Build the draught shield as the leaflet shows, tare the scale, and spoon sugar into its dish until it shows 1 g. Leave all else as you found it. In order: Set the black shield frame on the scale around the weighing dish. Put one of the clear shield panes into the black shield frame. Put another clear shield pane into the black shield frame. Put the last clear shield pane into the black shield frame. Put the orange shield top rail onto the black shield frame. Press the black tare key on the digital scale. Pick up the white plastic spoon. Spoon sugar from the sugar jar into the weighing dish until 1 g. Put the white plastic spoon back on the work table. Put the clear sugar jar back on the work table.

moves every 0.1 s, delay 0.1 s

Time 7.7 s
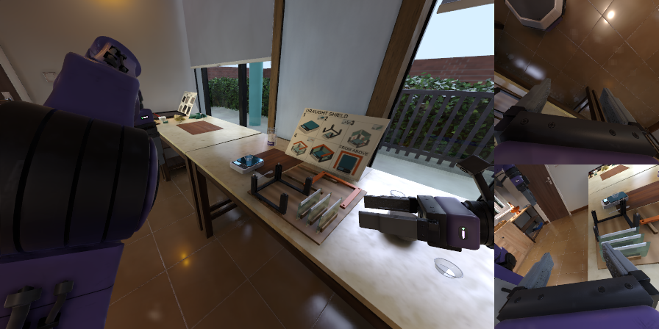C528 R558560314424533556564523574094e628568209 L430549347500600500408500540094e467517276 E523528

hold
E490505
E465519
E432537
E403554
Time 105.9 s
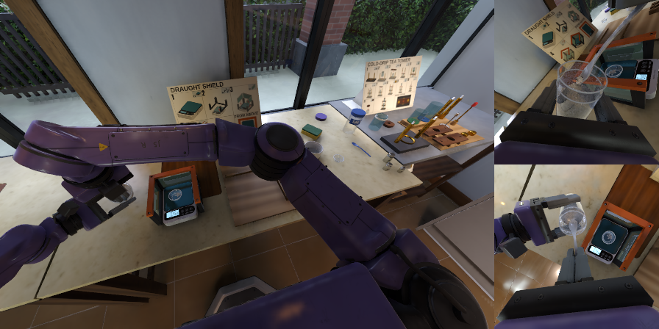C549 R415596305477596518559499581006e511556306 L400616323545530584556564448065e368574197 E484549

hold
hold
R501500500
R502502498503500503500
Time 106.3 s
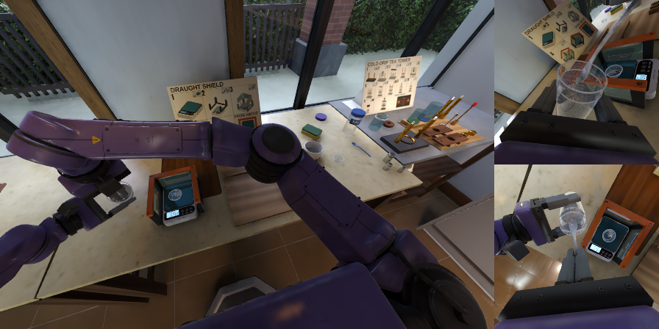C549 R415595306479596515559500581006e509555304 L400616323545530584556564448065e368574197 E484549

R504505497506499505500
R506509496511498509500
R508511495514498511500
R509512493516498513500
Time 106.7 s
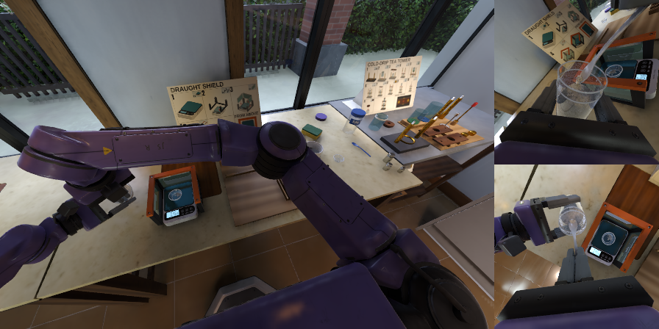C549 R416597305472593524558497581006e513556307 L400616323545530584556564448065e368574197 E484549

R509511493515498513500
R507509494512498510500
R505506495509498507500
R503503497505499504500
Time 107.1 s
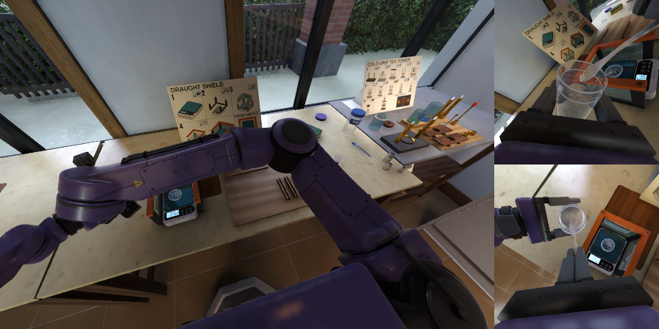C549 R419600303459583538557491582006e519558312 L400616323545530584556564448065e368574197 E484549

hold
hold
hold
hold
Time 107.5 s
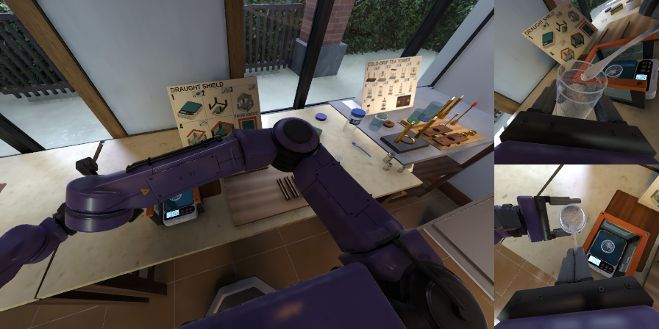C549 R419601302456581540557490582006e521558313 L400616323545530584556564448065e368574197 E484549

hold
hold
R505502496500501505500
R511504492499501509500
R518506488500501513500
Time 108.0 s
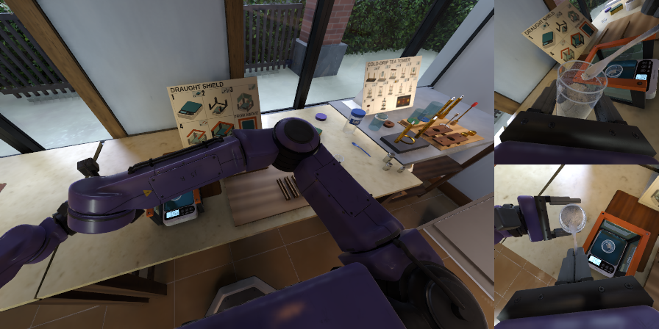C549 R420601302454579540558492581006e521558313 L400616323545530584556564448065e368574197 E484549

R524506486501501514500
R531507486503502513500
R537509491505504510500
R541512505504506506500
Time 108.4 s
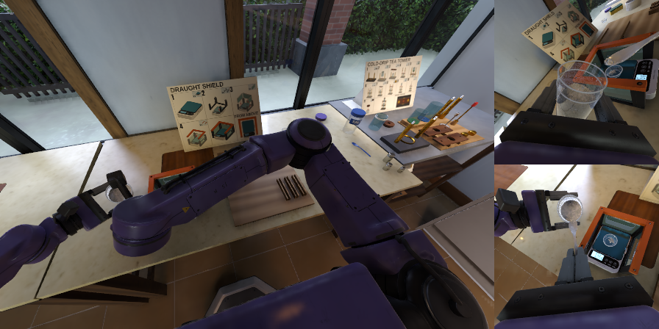C549 R429604297443570543560500580006e530562318 L400616323545530584556564448065e368574197 E484549

R542516520502509502500
R540520530500511500500
R537524533499512498500
R525529530496511496500
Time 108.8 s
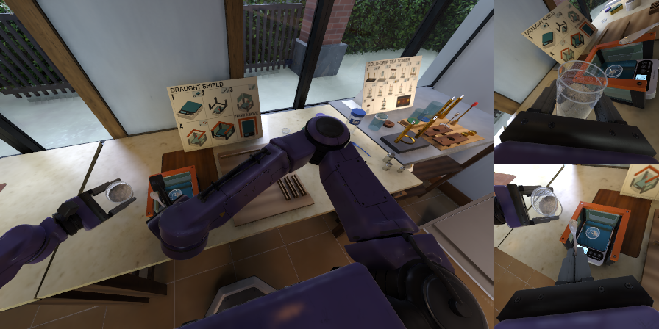C549 R443609303445567550568501574006e541563321 L400616323545530584556564448065e368574197 E484549

R511534525493510493500
R497538519491509491500
R488536515489508491500
R488524511484508494500
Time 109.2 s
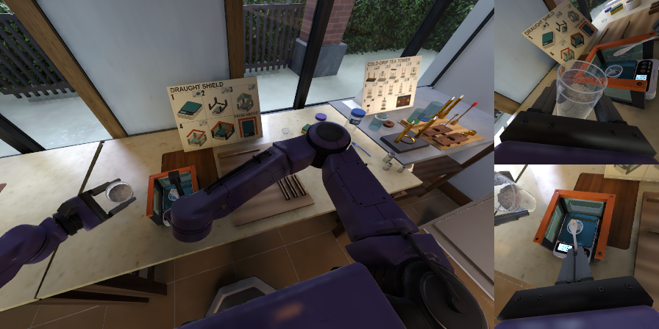C549 R446621312457575550576500565006e544567323 L400616323545530584556564448065e368574197 E484549

R491510509479509497500
R495498507475510500500
R496492507473510502500
R495490507472510503500
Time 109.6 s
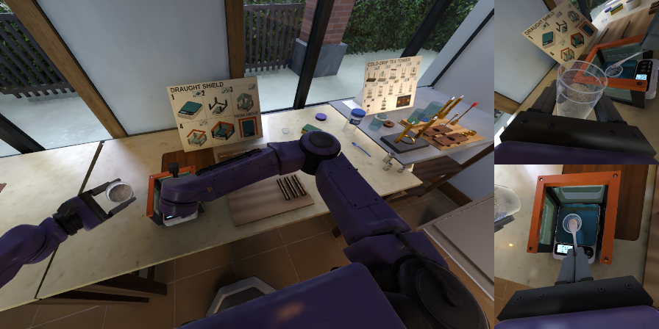C549 R443625315465587534583512555006e542573323 L400616323545530584556564448065e368574197 E484549

R495490507472511503500
R495490507472511502500
R495489507472511502500
R495489506474510502500
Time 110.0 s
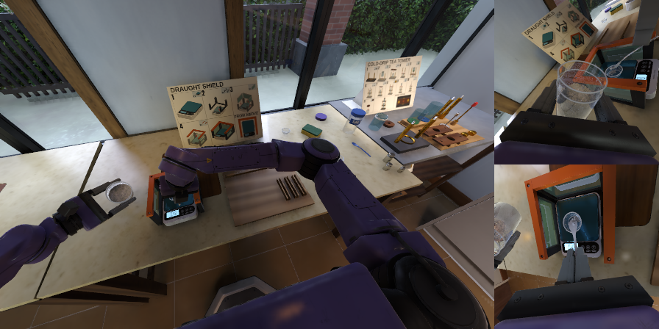C549 R441622318465593507588530536006e543579323 L400616323545530584556564448065e368574197 E484549

R495490506476509502500
R496491504482507502500
R497494503487505502500
R499496501493503501500
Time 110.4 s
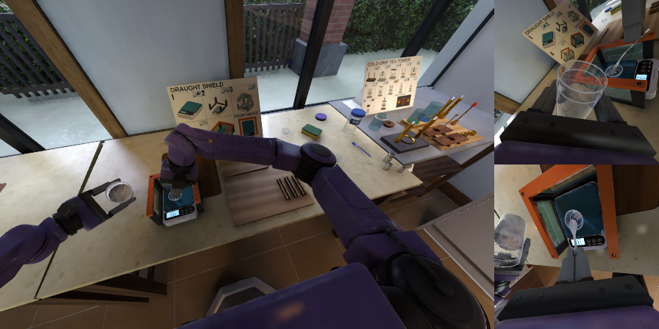C549 R439618320462592486590540517006e543583322 L400616323545530584556564448065e368574197 E484549

hold
R501500499503498499500
R502500497508495498500
R504501495514492497500
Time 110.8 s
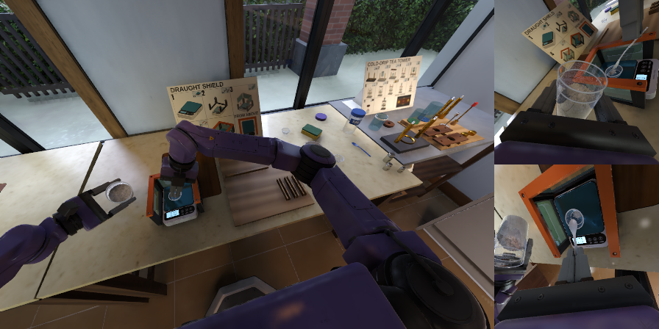C549 R439618320462591484590540516006e542584322 L400616323545530584556564448065e368574197 E484549

R506501493519490496500
R506501492523488495500
R507500492525486494500
R506500492525486494500
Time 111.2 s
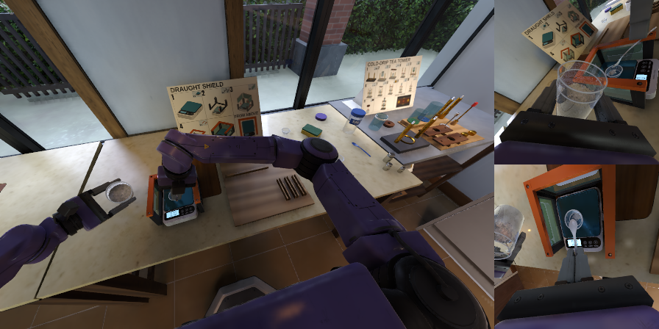C549 R441618317468595501589530535006e542579323 L400616323545530584556564448065e368574197 E484549

R506500492525486494500e495480499
R506500492523487495500e494481498
R505499493521488495500
R504499495516491496500
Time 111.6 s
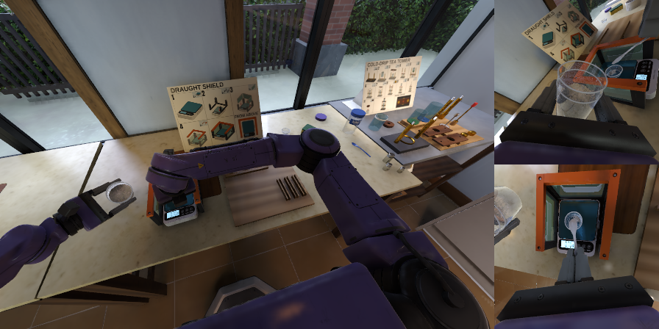C549 R443619315472593524583511556006e540571322 L400616323545530584556564448065e368574197 E484549

R503499496512493497500
hold
hold
hold
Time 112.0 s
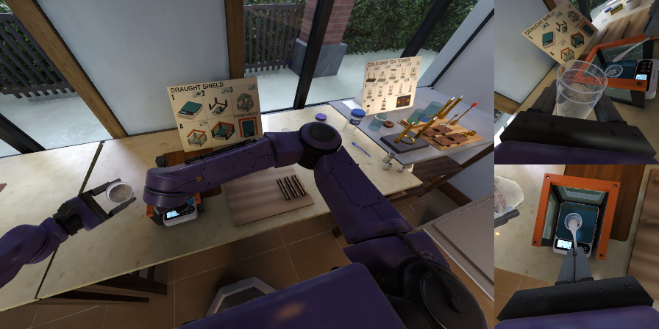C549 R444618314473590534578500562006e538566321 L400616323545530584556564448065e368574197 E484549

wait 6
R504491497502498501500
R508482494503496502500
R509469487504493504500
R505462480505490506500
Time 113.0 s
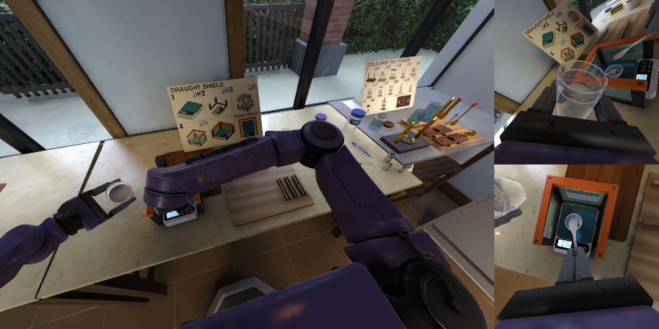C549 R445616313471589535577500564006e540565321 L400616323545530584556564448065e368574197 E484549

R488463472506488506500
R469470466506487506500
R456478465505487505500
R453484470504489505500
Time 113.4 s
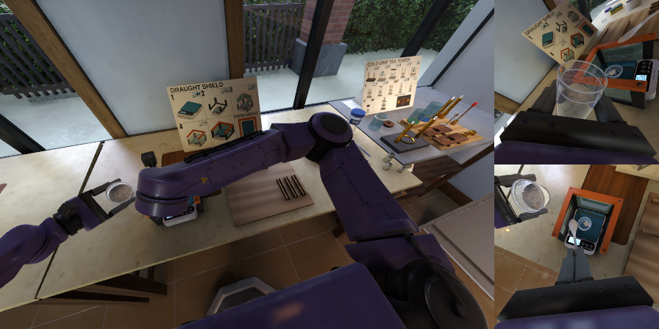C549 R442604304461584536568500573006e539559320 L400616323545530584556564448065e367574197 E484549

R458490485501492502500
R463496501499495500500
R469502512497494499500
R472506517496493498500
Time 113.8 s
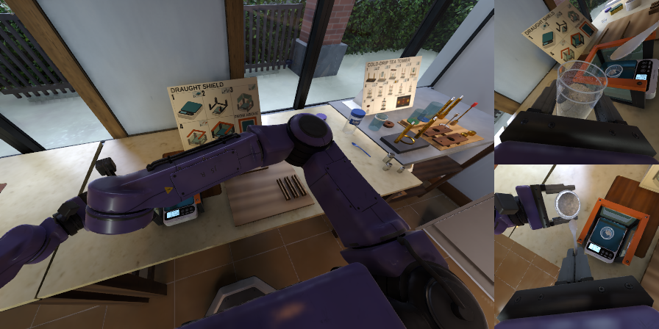C549 R427600298455583534560500580006e527558316 L400616323545530584556564448065e368574197 E484549

R476509518495490499500
R478510518495488499500
R481509516496490500500
R483508514497493500500
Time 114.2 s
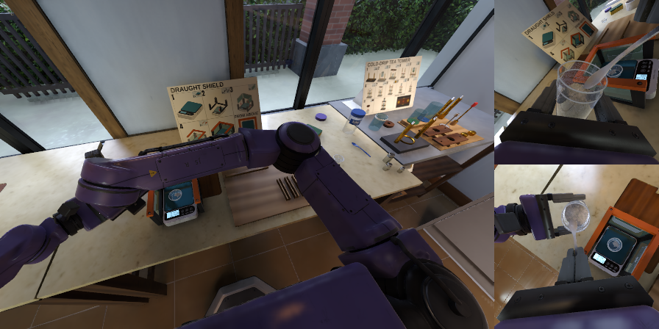C549 R418602303454585524551503586006e523563315 L400616323545530584556564448065e368574197 E484549

R485507512
R486506511
R487505510
R489504509
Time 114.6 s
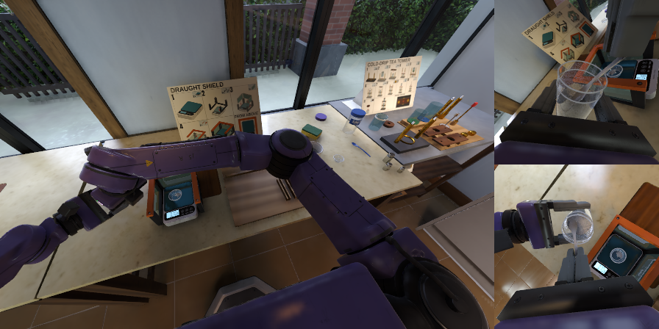C549 R412605308453586519545505589006e520566314 L400616323545530584556564448065e368574197 E484549

R493503506
hold
R503497499
R506493495501500501500
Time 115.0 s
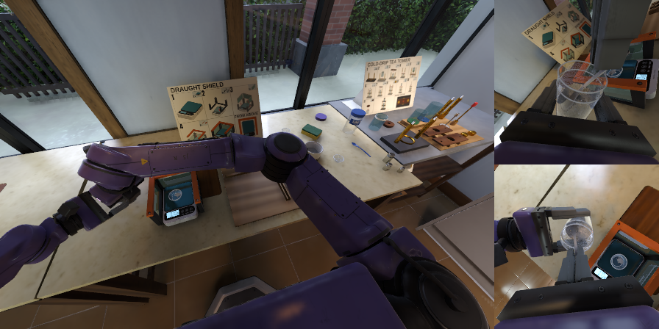C549 R409606310453586519545505589006e518567313 L400616323545530584556564448065e368574197 E484549

R509490494
R510490493502501501500
R511491491504503501500
R513494490506505500500
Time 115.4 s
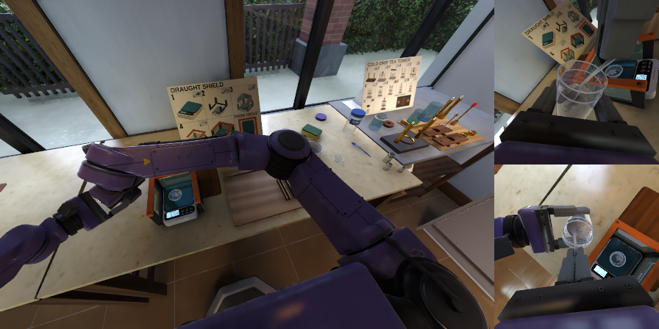C549 R411603309452585520545504589006e520566314 L400616323545530584556564448065e368574197 E484549

R515496488509507500500
R516498487510508499500
R514498488510508499500
R512498491508507499500
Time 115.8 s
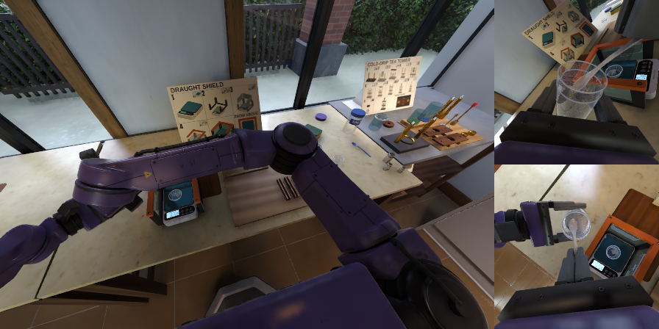C549 R416602305453582532552497586006e521561314 L400616323545530584556564448065e368574197 E484549

R508499494
hold
hold
hold
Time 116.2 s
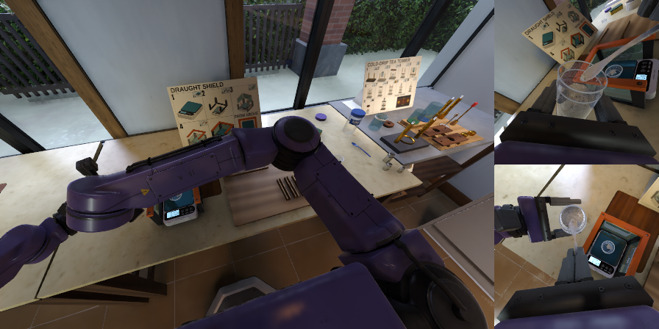C549 R419601302456580540557490582006e521557313 L400616323545530584556564448065e368574197 E484549

hold
hold
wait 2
R497501502497497500500
R494503505493495499500
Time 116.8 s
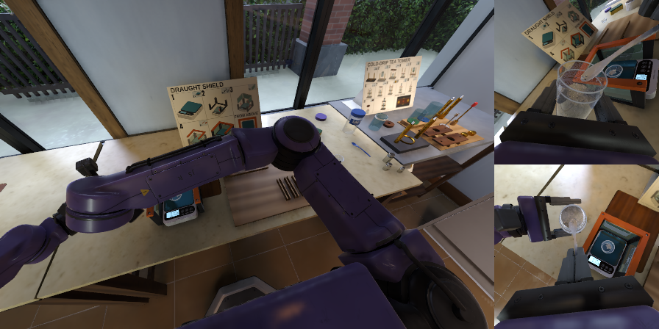C549 R419601302456580540557490582006e521557313 L400616323545530584556564448065e368574197 E484549

R492504508488492499500
R490505510486490499500
R489505510488491499500
R487505510492494499500
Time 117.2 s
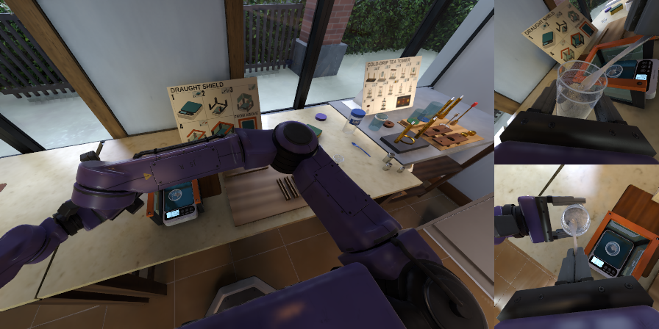C549 R417603304455585527550499587006e522562314 L400616323545530584556564448065e368574197 E484549

R486506510
R485506510
R487506510
R488505509
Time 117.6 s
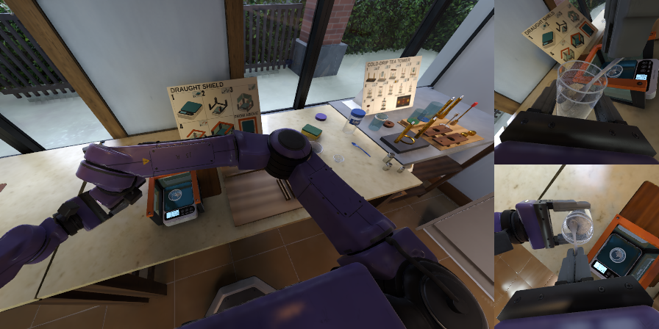C549 R412605308455587518545505589006e519565313 L400616323545530584556564448065e368574197 E484549

R492503507500500501500
R497501503
R503496498
R507492495
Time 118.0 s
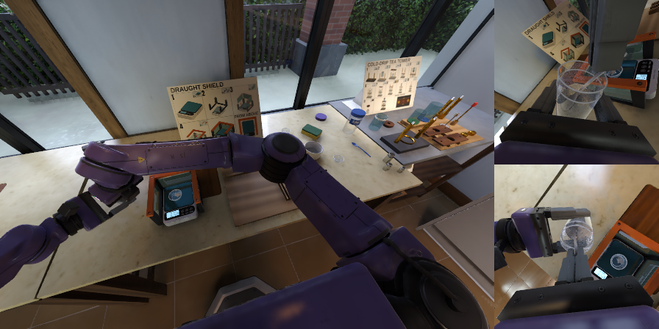C549 R408606311454587518545505589006e517567312 L400616323545530584556564448065e368574197 E484549

R509489493501500501500
R510489493502501501500
R511491492504503501500
R513493490506505501500
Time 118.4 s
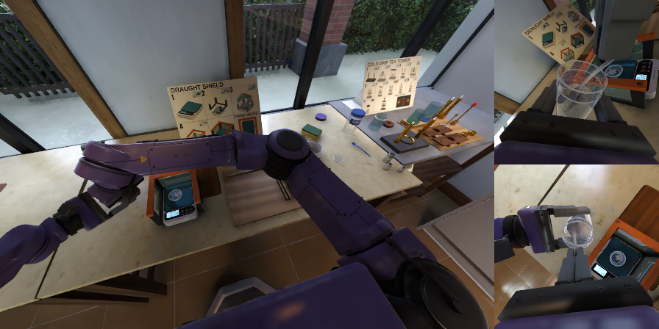C549 R411603309453586519545505589006e519565313 L400616323545530584556564448065e368574197 E484549

R515496488509507500500
R517498487511508500500
R515499487511508500500
R513499489509507500500
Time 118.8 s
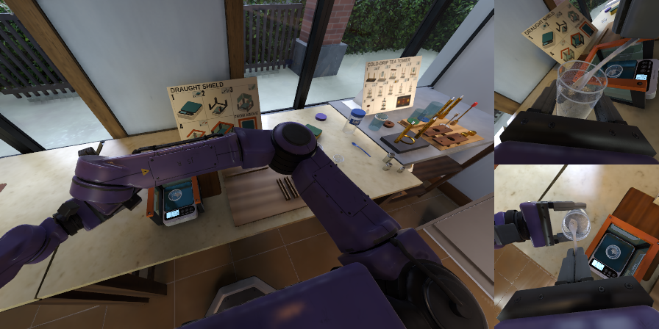C549 R416601305454583531552497586006e521560313 L400616323545530584556564448065e368574197 E484549

R508499493506504500500
hold
R502500499501501500500
hold
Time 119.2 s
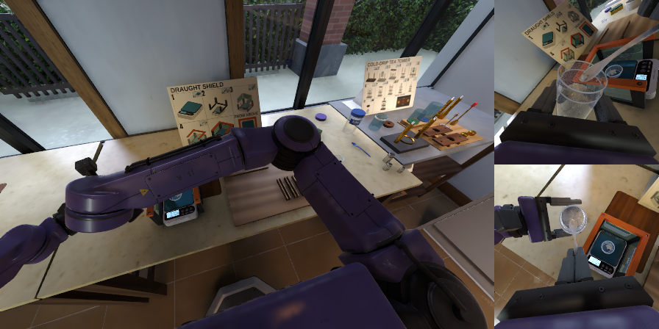C549 R419601302456580541557490582006e521556312 L400616323545530584556564448064e368574197 E484549

hold
hold
hold
R505502497499500504500
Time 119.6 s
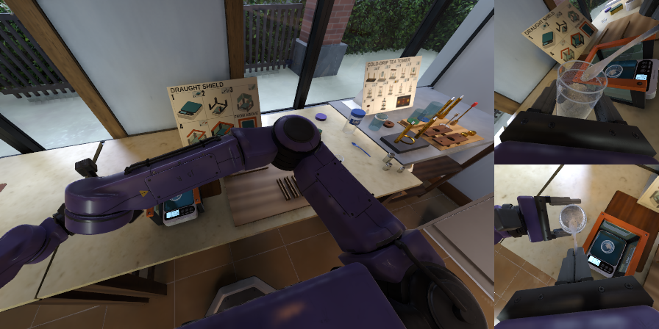C549 R419601302456580541557490581006e521556312 L400616323545530584556564448065e368574197 E484549

R511504493498501509500
R518505488499501513500e524515516
R524505486501501514500
R531507486503502513500
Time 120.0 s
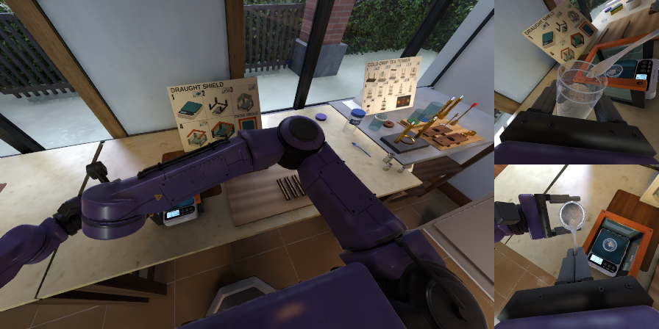C549 R422602300450577540558495581006e525559315 L400616323545530584556564448065e368574197 E484549

R537509491504503510500
R541513505503506506500
R542516520502509502500
R541520530500511500500
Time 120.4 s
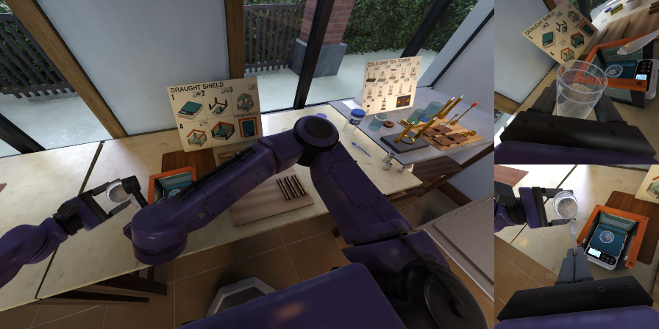C549 R434605297442568545561500579006e535561320 L400616323545529584556564448065e368574197 E484549

R537524533499511498500
R525529530496511496500
R511534525494510493500
R497537519491510491500
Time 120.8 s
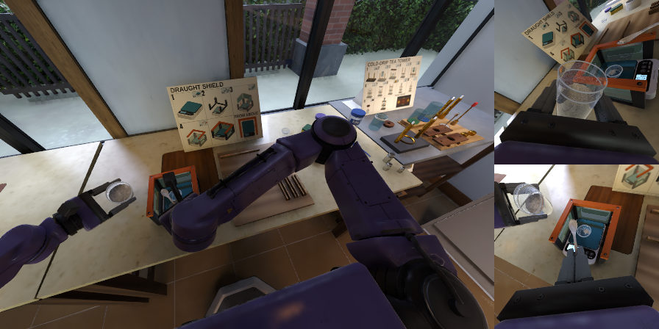C549 R446613307448569551570501571006e546564322 L400616323545530584556564448065e368574197 E484549

R488536515488508491500
R488524511484508493500
R491510509479509497500
R494498507475510501500
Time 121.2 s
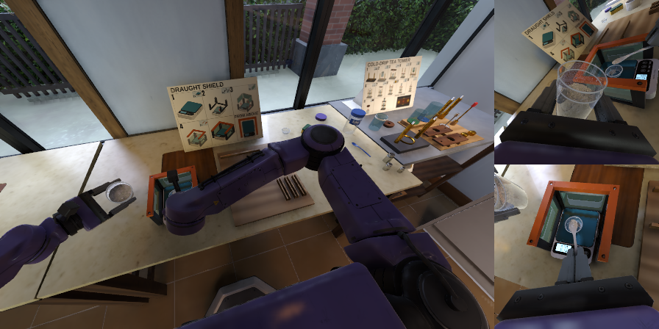C549 R444625314461580546578502563006e542570322 L400616323545530584556564448065e368574197 E484549

R496492507473510502500
R496490507472510503500
R495489507472511502500
R495489507472511502500
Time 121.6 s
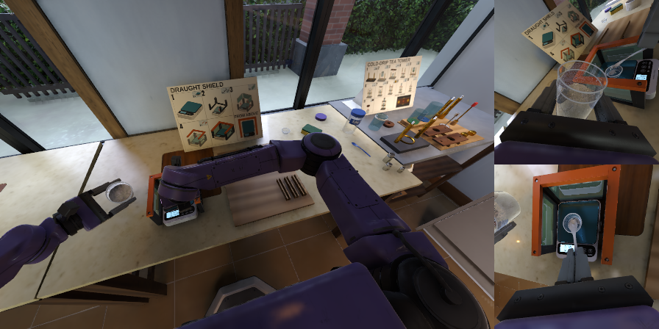C549 R442624316465591523585520549006e543576323 L400616323545530584556564448065e368574197 E484549

R495489507472511502500
R495490506474510503500
R495490506477509503500
R496492504482507502500
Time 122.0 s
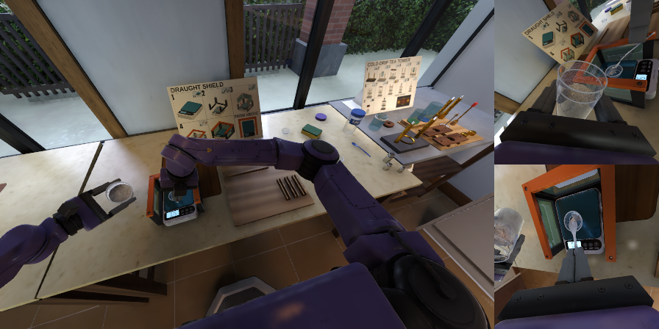C549 R440620318464593497589536528006e543581323 L400616323545530584556564448065e368574197 E484549

R498494503487505501500
R499496502492503500500
R500498500497501500500
R501500499503498499500
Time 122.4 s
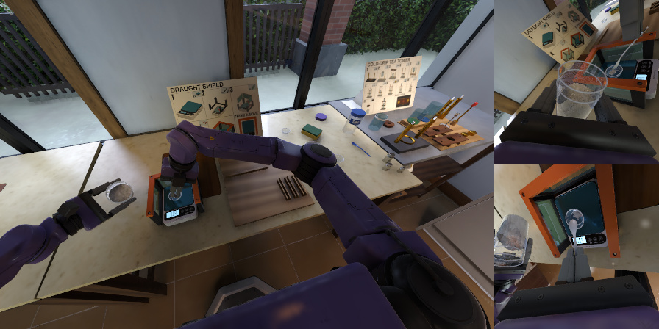C549 R439618320462591483590541515006e543583322 L400616323545530584556564448065e368574197 E484549

R502501496509495499500
R504501495515492497500
R505500494519490496500
R506501492522488495500
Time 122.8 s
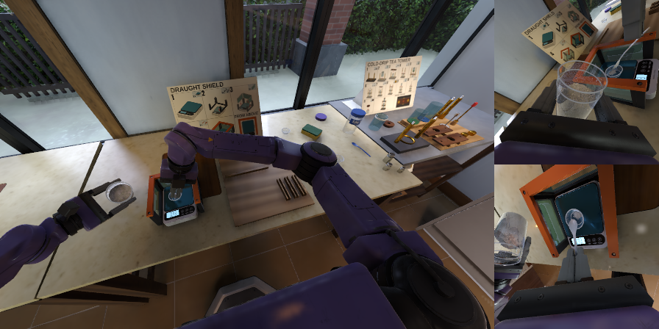C549 R440618319464592488590538522006e543581322 L400616323545530584556564448065e368574197 E484549

R506500492524487494500
R506500491525486494500
R506500492525486494500
R506500493524487495500
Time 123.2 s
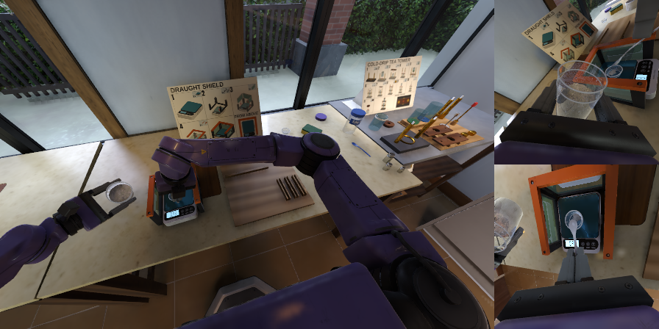C549 R442618316470595509587523544006e541574322 L400616323545530584556564448065e368574197 E484549

R506499494521488495500
R504499494516491496500
R503499496512493497500
hold
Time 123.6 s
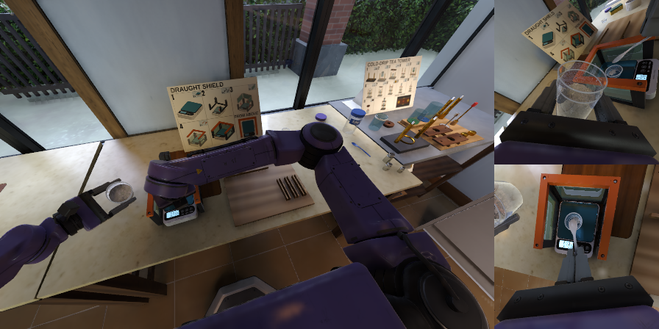C549 R443618314473592530580505560006e539566322 L400616323545530584556564448065e368574197 E484549

R501500499
hold
hold
hold
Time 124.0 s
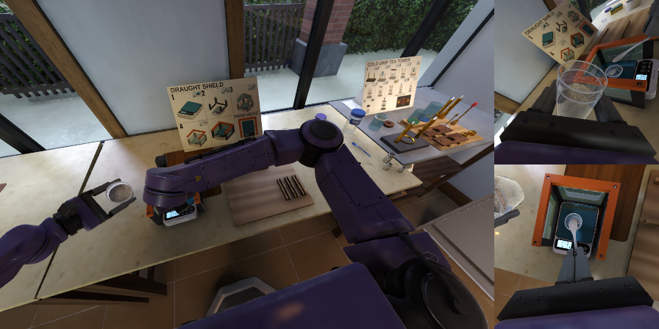C549 R444618314473590534578500563006e538564321 L400616323545530584556564448065e368574197 E484549

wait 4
R505491497501498501500
R509481493503496502500e511495502
R510468487505493504500e514488501
R505461480506490505500
R487463472506488506500
